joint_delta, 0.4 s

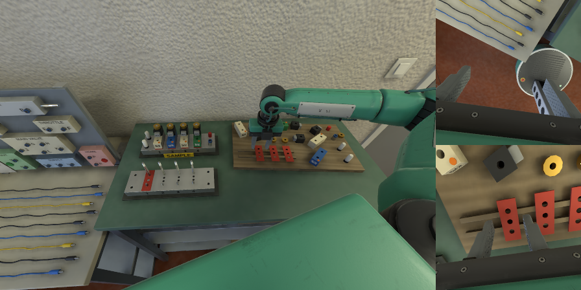R joints 86 68 -96 120 -96 83 -105, 478 -332 63, 0 -1 -100, -37 -93 1, 44. L joints 7 99 16 123 111 -104 36, 382 448 290, 0 0 -100, 0 -100 0, 110. Torso joints 623. Base. Head -20 49. Camera 127 -26 562, 62 -23 -75, -34 -94 0

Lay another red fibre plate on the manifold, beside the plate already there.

R475496490492477474502500 B500500500
